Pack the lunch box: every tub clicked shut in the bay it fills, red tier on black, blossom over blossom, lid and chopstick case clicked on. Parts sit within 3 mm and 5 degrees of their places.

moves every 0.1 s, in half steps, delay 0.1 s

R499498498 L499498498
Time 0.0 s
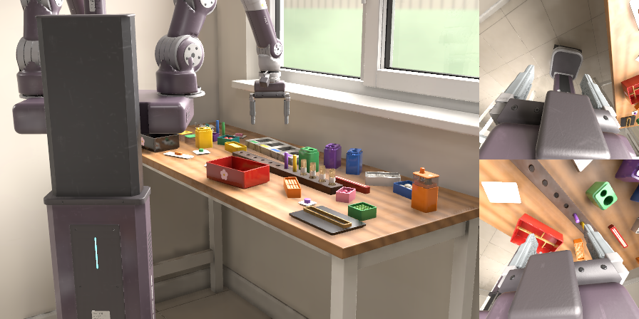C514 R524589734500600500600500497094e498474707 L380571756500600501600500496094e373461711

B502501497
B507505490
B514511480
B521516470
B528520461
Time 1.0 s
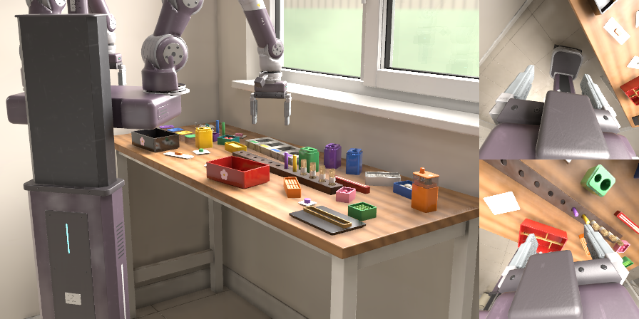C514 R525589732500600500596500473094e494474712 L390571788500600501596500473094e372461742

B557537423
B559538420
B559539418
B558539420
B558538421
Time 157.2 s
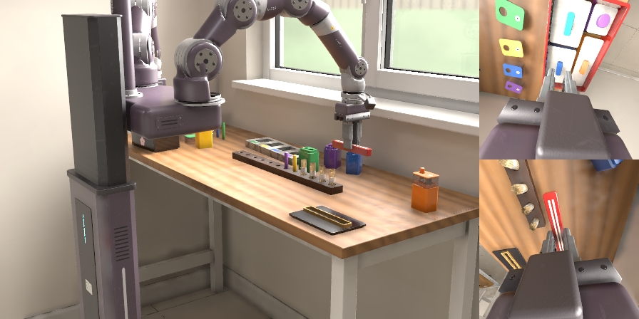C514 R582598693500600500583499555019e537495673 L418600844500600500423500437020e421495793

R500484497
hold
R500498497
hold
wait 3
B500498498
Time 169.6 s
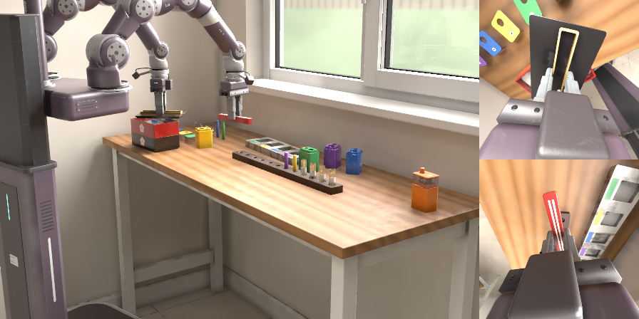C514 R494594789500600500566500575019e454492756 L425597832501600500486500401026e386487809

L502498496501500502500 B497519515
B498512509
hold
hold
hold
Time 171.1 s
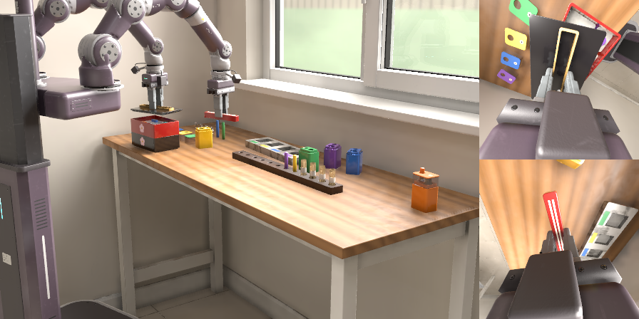C514 R484595800500600500563500578019e445492765 L422594842500600501437500423026e378490815

L514492502500524500500
L508494501500514500500
hold
hold
hold
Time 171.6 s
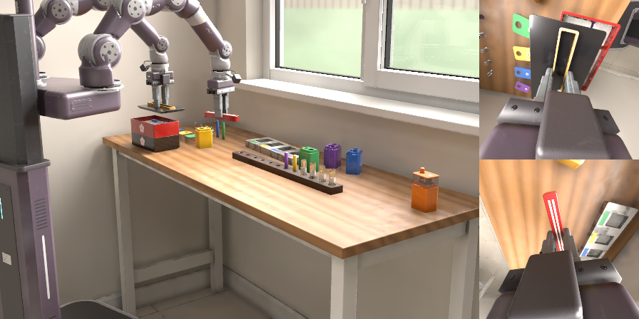C514 R484595800500600500563500578019e445492765 L426593843500600501422501437026e379491815

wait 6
L494498499
hold
hold
hold
L489500486
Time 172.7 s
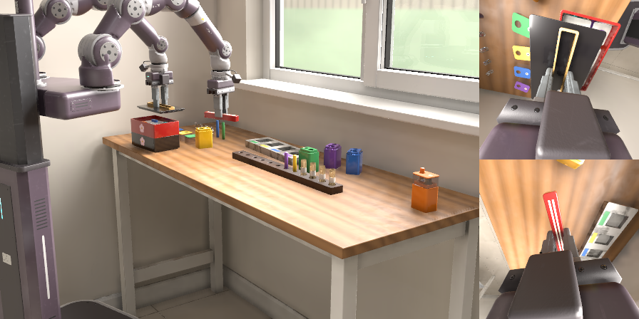C514 R484595800500600500563500578019e445492765 L426593843500600501423501437026e379491815

L481504472
L473512461
L470520457497500500500
L479528468
L489530486
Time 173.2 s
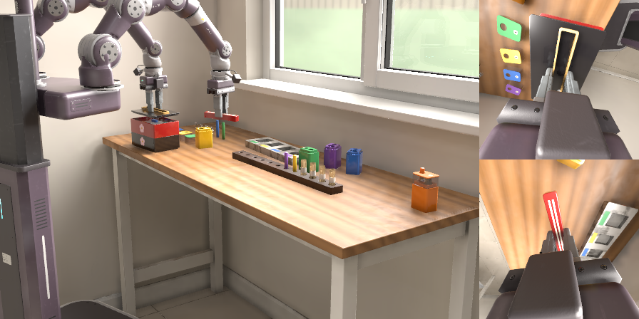C514 R484595800500600500563500578019e445492765 L421596834500600500422501437026e378488811

L494528495
L497522500
L497518500
L496518498
L496520498
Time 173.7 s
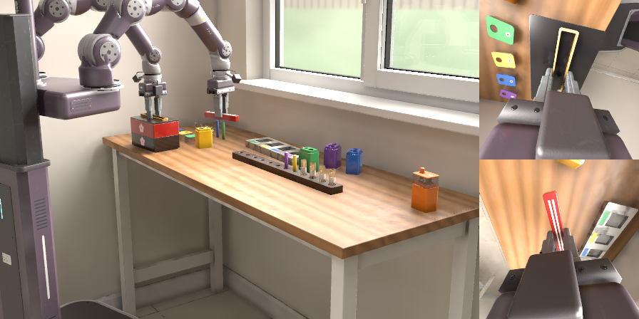C514 R484594799500600500563500578019e446492765 L420602833500600500422500437026e380492812

L496518498
L494512499
L494504499
hold
hold
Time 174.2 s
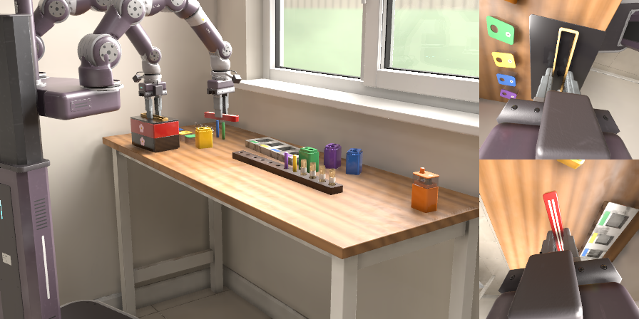C514 R484595800500600500563500578019e446492766 L420602833501600500422500437026e380492812

hold
hold
L496510498
L496518498
L496522498
L494524499
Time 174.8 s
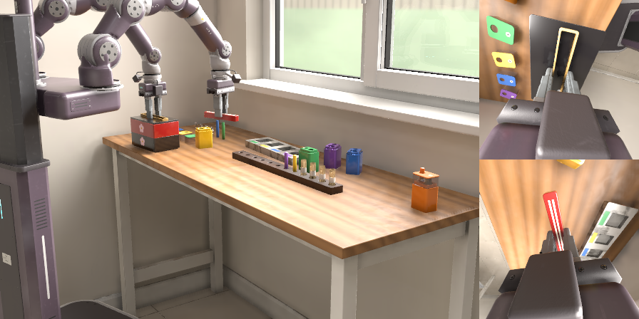C514 R484594799500600500563500578019e446492765 L420602833501600500422501437026e380492812

hold
hold
L497512500
L496504498
L496502498
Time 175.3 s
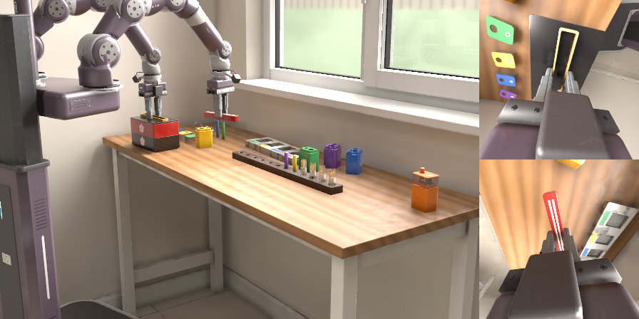C514 R484595800500600500563500578019e446492766 L420602833501600500422501437026e380492812

hold
hold
hold
L497498500500500500500
hold
hold
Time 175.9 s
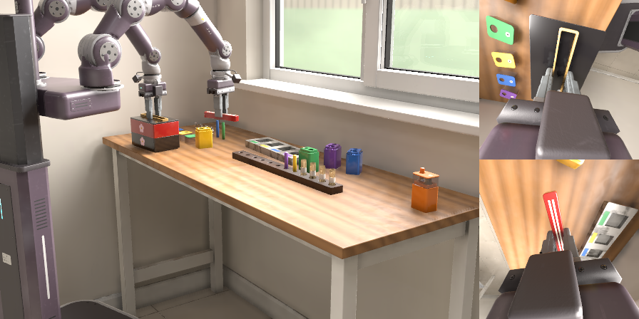C514 R484595800500600500563500578019e445492765 L420602833501600500422501437026e380492812

hold
L497498500500500500510
L497498500500500500509
hold
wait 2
R490492503 L494490499
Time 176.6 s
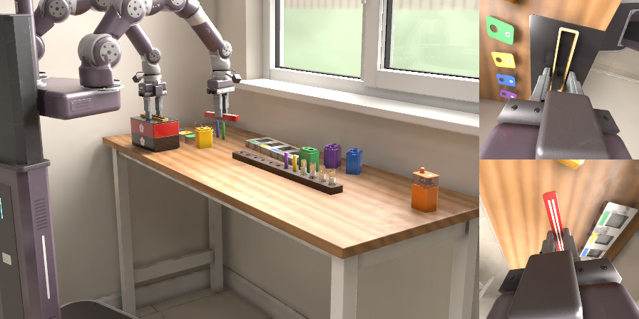C514 R484595800500600500563500578019e445492765 L420602833501600500422501437035e380492812

R479486508 L493478500
R459482519500502500500 L477466500
R440482530500504500500 L456460501
R419486542500506500500 L426464501
R405488550500510500500 L401472502500500500540
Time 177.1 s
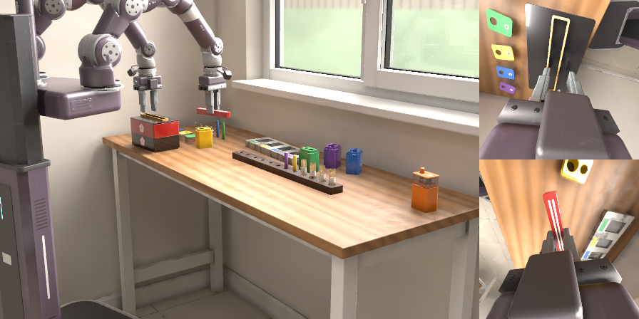C514 R475591805500600500564500577019e441488767 L414595834501600500422501437035e375486811

R399490552500512500500 L384480503498500501540
R396492551501512502500 L377486503500500503538
R397494550501512502500 L374490503
R397494550501512502500 L376490501
R400494550501512502500 L377490500
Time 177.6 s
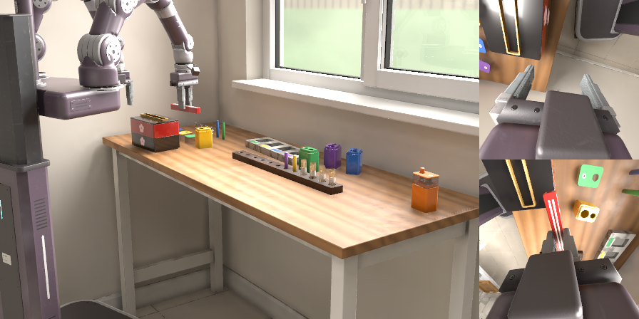C514 R448590818501600500572500569019e426485774 L383591835501600500422501437094e358474811

R402494549501510502500 L379490499
R415494544501508502500 L392490499
R431494535501506502500 L412492499
R454496522 L440494500
R474498512 L464496499
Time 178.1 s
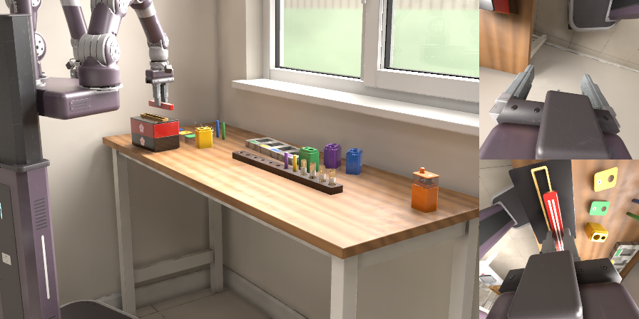C514 R426589829501600500577499564019e413485780 L356589835501600500422501437094e342468811

R489498506 L484498499
hold
L499498498
hold
hold
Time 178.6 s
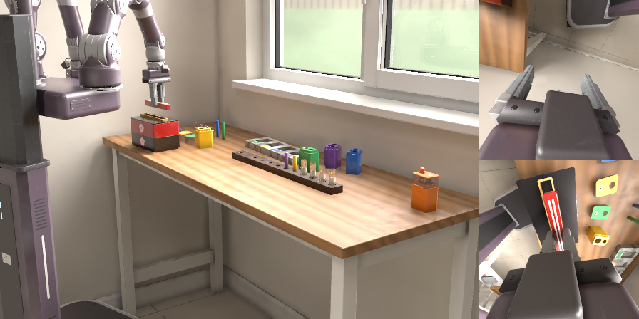C514 R423589831500600500577500564019e411485781 L352588835500600500422500437094e339467811

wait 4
L502498496
L504498495
hold
hold
hold
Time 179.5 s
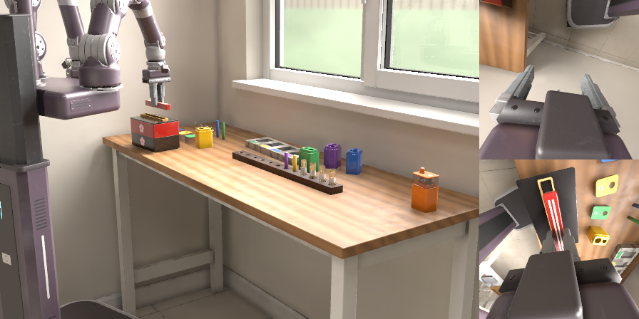C514 R423589831500600500577500564019e411485781 L353588835500600500422500437094e339467811

R490506500
R481516502
R480526503
R486534501
R492532499
